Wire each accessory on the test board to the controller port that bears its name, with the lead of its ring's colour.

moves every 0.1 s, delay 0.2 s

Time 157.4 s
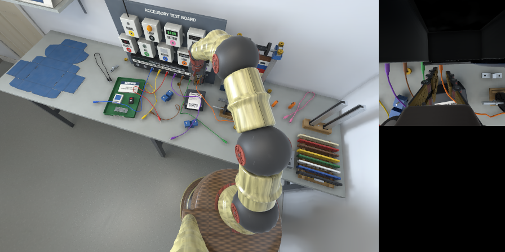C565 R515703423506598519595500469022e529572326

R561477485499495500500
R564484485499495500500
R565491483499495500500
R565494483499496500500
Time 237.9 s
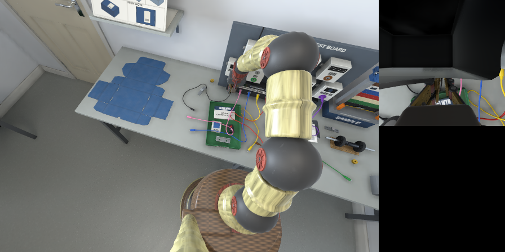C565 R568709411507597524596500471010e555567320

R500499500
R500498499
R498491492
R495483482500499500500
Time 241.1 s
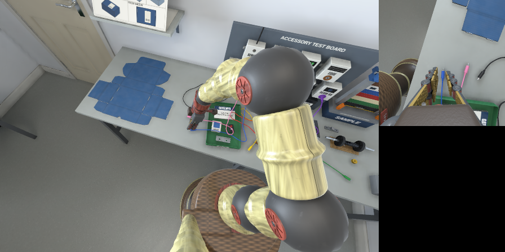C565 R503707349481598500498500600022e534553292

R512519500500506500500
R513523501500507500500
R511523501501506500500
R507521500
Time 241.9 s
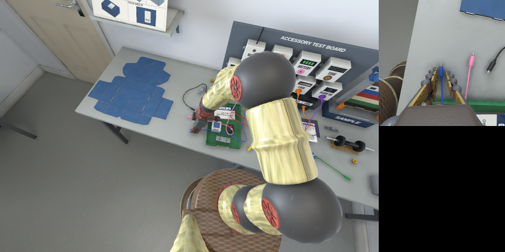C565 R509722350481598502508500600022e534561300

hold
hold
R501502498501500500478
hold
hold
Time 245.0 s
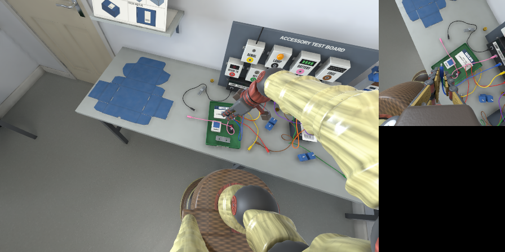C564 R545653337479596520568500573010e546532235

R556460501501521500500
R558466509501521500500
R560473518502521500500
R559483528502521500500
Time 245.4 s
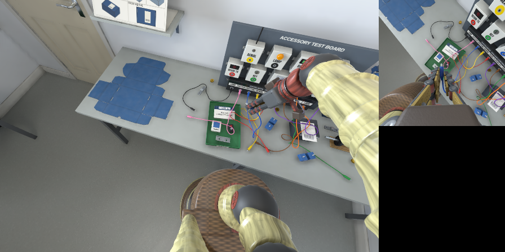C564 R563638335483595526584500555010e539532228

R557493536502521500500
R553505541502521500500
R549516542503521499500
R541530539504522499500
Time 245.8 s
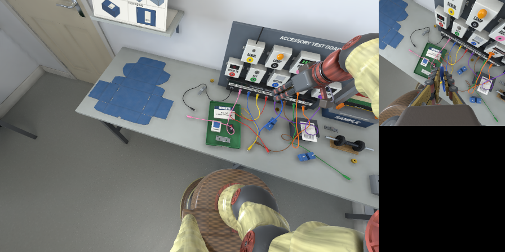C564 R590628345491594533597501524010e543529240

R533541536504522499500
R523550531503520499500
R517553528503517499500
R513551525503514499500
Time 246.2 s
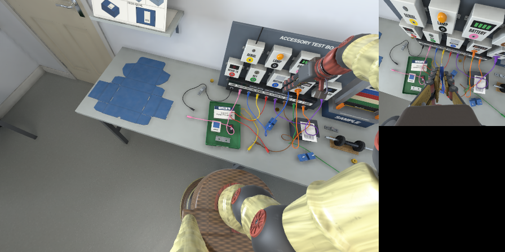C565 R607640362501593537600501495010e554531257

R511547524502511499500
R510541524501508499500
R509538524501505499500
R509533523
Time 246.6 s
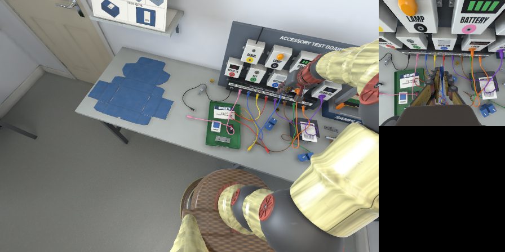C565 R612659371509592538597501476010e563537273

R507530521501501499500
R506525517
R504519514
R502510508501500500500
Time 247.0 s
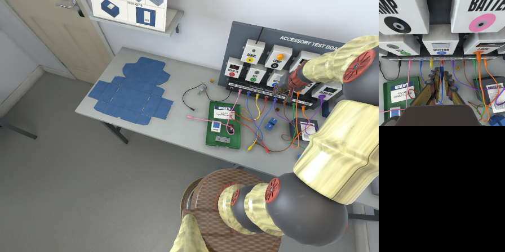C565 R616674381512592538595500470010e570544286

hold
hold
hold
hold
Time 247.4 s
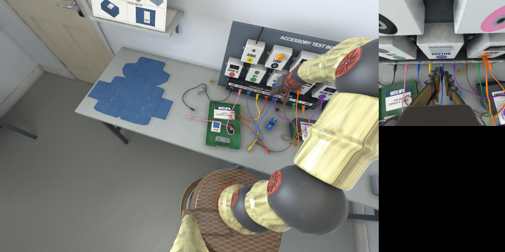C565 R618682386512591539595500470010e572547291

hold
hold
R498499499
hold
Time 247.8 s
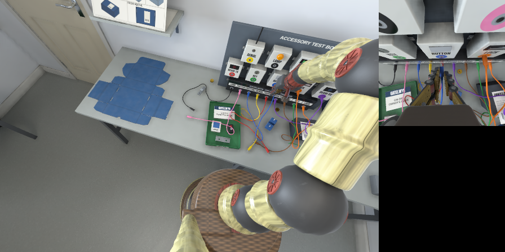C565 R618682386512591539595500470010e572548291

hold
hold
R501498504
R503497508499500500500
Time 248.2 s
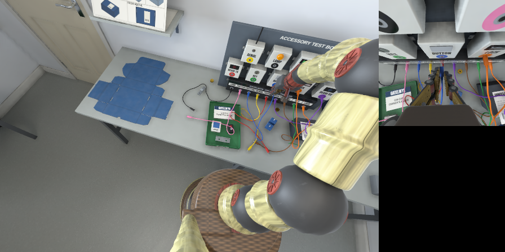C565 R618682386512591539595500470010e572548291

R504497510
R504497509499500500500
R502498506
R501497505
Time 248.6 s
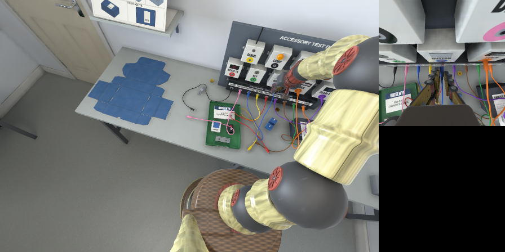C565 R619682390512592537595500470010e573548293

R501497504
R501497504
hold
R500497503
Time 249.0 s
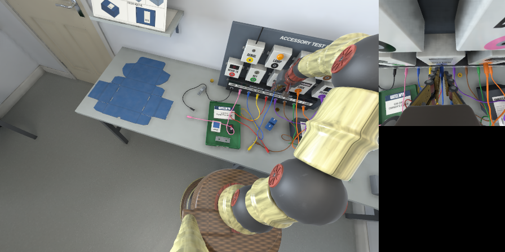C565 R620681392512592537595500470010e574549296

R500497502501499500500
hold
hold
R501497504502500499500
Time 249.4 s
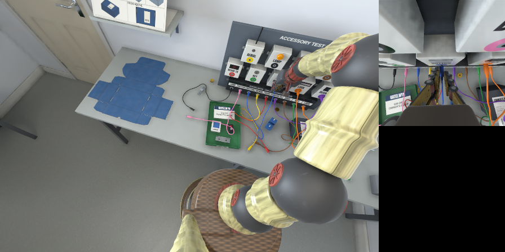C565 R620681392512592537595500470010e574550296

R502496507
R502496508
R502496509
R502496508
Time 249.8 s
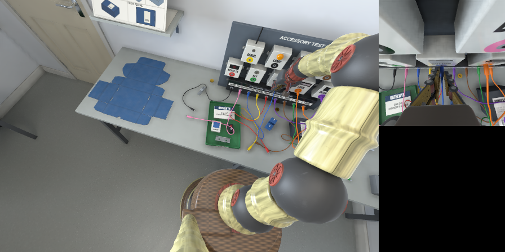C565 R620682393512592537595500470010e574550297

R502495507
R502495508503500499500
R502496507
R501496504502500499500
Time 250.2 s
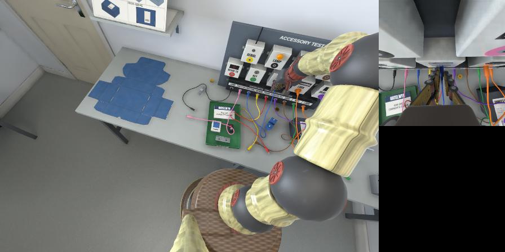C564 R621682394511592537595500470010e575551298

R500497500501499500500
hold
R499498500
R499497500500500499500
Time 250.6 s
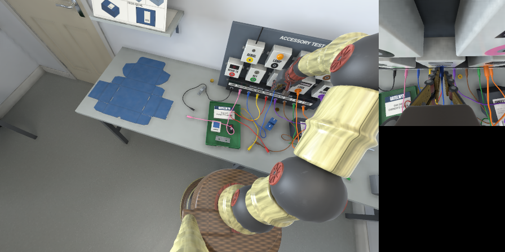C565 R620682394511592537595500470010e574550297

hold
hold
R499498500501500500511
hold
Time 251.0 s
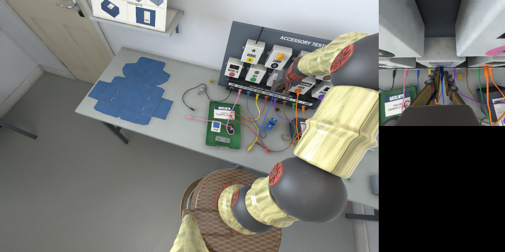C565 R620682393512592537595499470010e574550297

hold
hold
hold
hold
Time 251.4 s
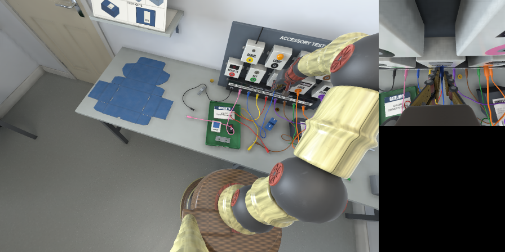C565 R620682393512592537595500470010e574550297

hold
hold
R499497498
R497491491
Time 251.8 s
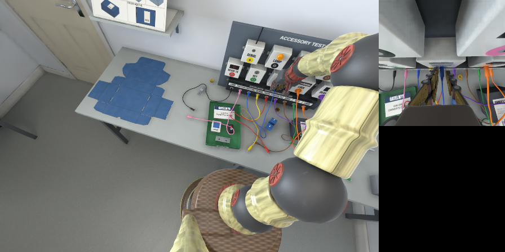C565 R620682393512592537595500470021e574550296

R494485481
R490479468500504500500
R488479460499510501500
R489487460498518501500
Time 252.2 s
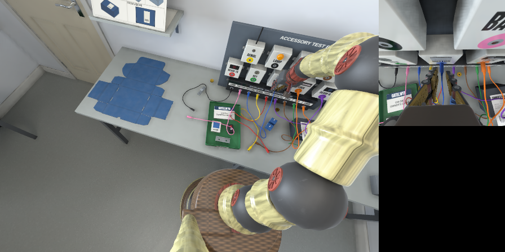C565 R619678388512592538595500469022e572547292

R491498464497524501500
R492504467497527501500
R493505469497528501500
R494504468498528502500
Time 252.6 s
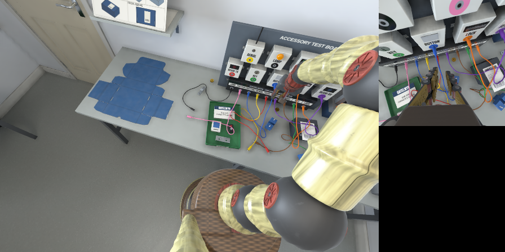C565 R615674373520593531584500445022e566541282

R494504467498528502500
R493504467498527502500
R494504468498527502500
R495505469498528502500
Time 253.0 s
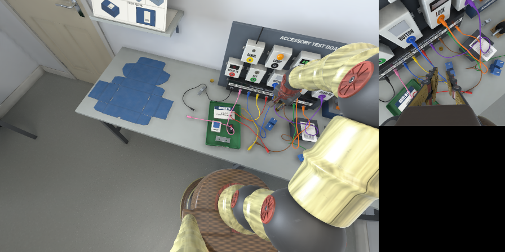C565 R612676360528594519556500417022e561540277

R496506469499528502500
R497507469499527503500
R498507469499527503500
R501508471500527502500
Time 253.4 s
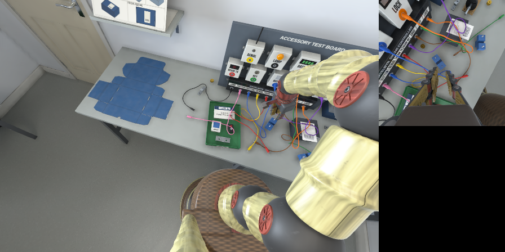C565 R610679349530595508524500403022e559540274

R504510472500527502500
R507512472500528502500
R508514474500528502500
R507517475500527502500
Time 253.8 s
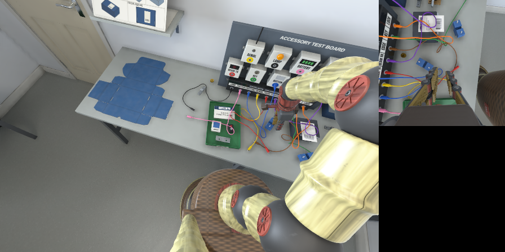C565 R611683336527596495480500402022e560541273

R505519476501526502500
R504520478501527502500
R502521478501527502500
R501522479502527501500
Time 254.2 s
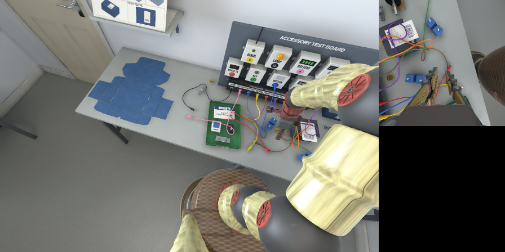C565 R613690327521597487448500414022e564544276

R500522480502526501500
R499520482502524501500
R499518485501521501500
R498514488501516500500
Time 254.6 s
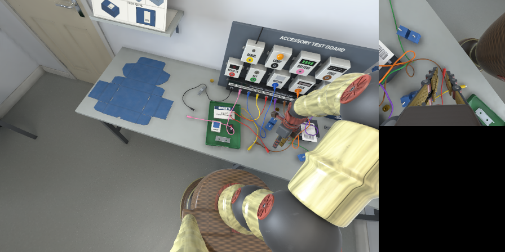C565 R614701318511598483417500444022e570548279

R498509491501511500500
R499503495501506500500
hold
hold
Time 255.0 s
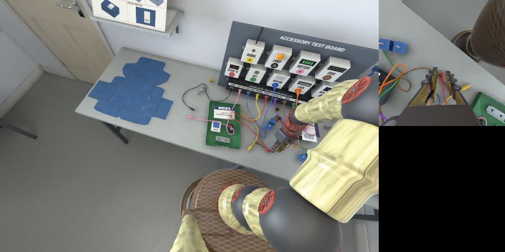C565 R613707313507598482407500464022e573552280

R499499499
R499500498
R501507495500498500500
R503515492500497500500
R504524490500496500500
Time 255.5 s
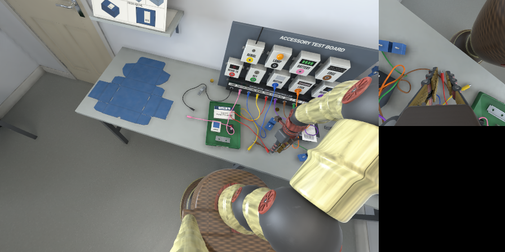C565 R613707313507598482407500464022e574552280

R504527489500496499500
R502525492
R500519497
R497511504
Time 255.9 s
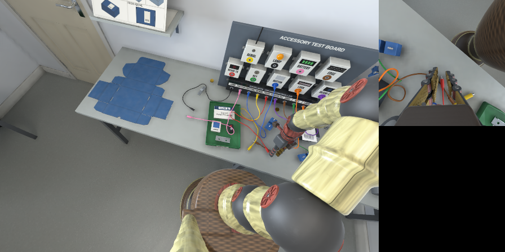C565 R615716310507598482409500459022e578557283

R494504510
R493500514
R492500514
R492500514
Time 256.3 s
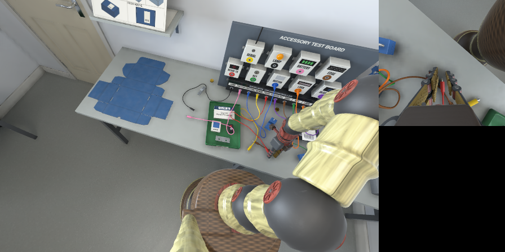C565 R614722311508598482409500459022e579561287

R492500514
R493501513
R494502511
R495502506500499501500
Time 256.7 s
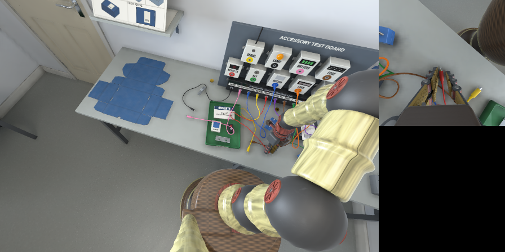C564 R612722317509598483409501459022e578562290

hold
hold
hold
R500499497
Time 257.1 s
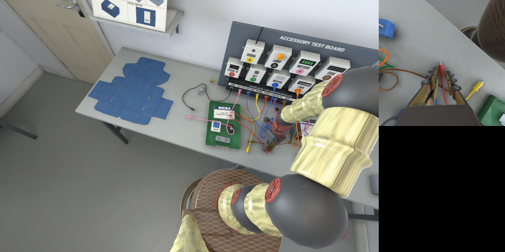C564 R610722320509598482409501459022e577562292

R500498495
R500499495
R500501497
R500502498
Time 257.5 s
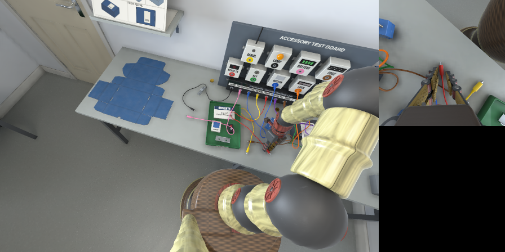C565 R610722319508598483409500458022e577562291

hold
hold
hold
hold
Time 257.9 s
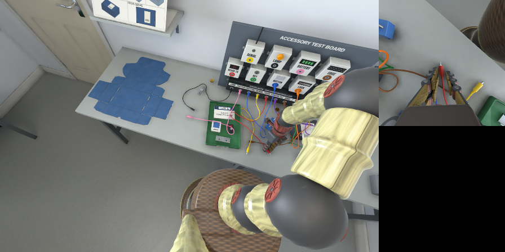C565 R611722319508598483409500458021e578562291

R499499497
R500498496
R500499496
R500501497
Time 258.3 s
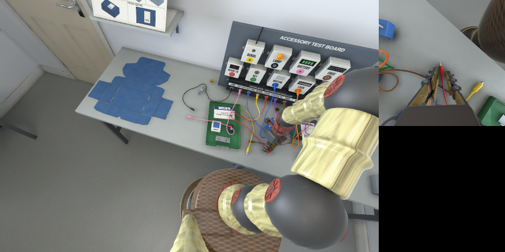C565 R611722319508598483409500458021e578562291

R499502498
hold
hold
R499502498499500500479
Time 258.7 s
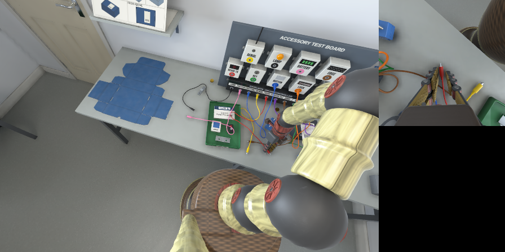C565 R611722319508598483409500458021e578562291

hold
hold
hold
hold
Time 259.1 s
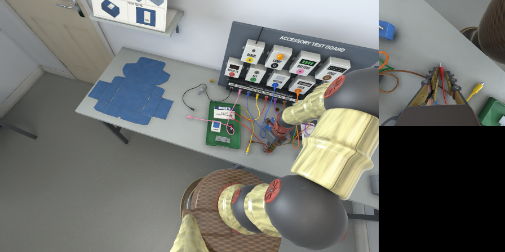C565 R611722319509598483409501458021e578562291

hold
hold
hold
hold
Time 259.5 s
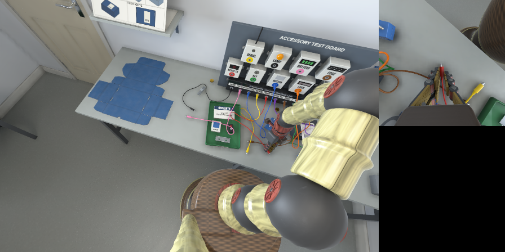C565 R611723319509598483409501458011e578562291

hold
R498490498e496496495
R498477498e492488487
R497461500500496500500e484479478
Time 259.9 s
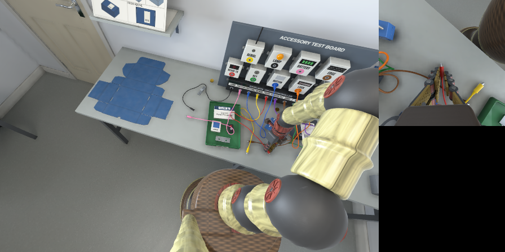C565 R611723319509598483409501458011e578562291

R494450501500491500500
R491442502500483500500
R488437503499478500500
R485436505499474501500
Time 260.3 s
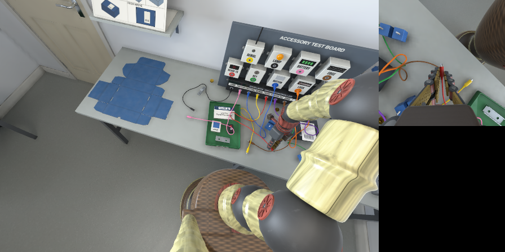C565 R609706319510598484413501450011e571554282

R483438508499473501500
R481441511499473501500
R479443514499473500500
R477445518499473500500
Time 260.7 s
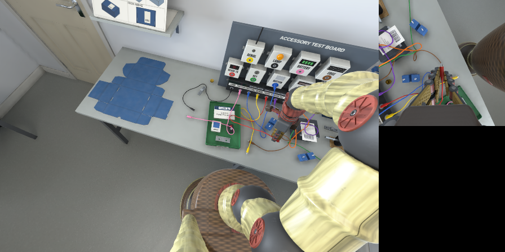C564 R604684321515598488433501425011e558541266

R475446521499473500500
R473448524499473501500
R471451526500473501500
R470456530500473501500
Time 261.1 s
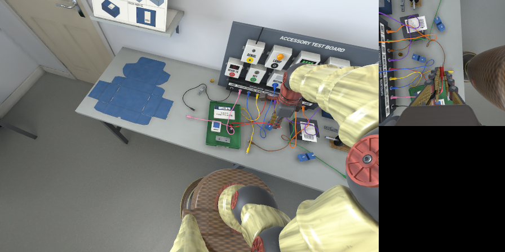C564 R594659330520598494471500404011e550535252

R469461532500472501500
R469468536500472501500
R468475539501473500500
R467484544501473500500
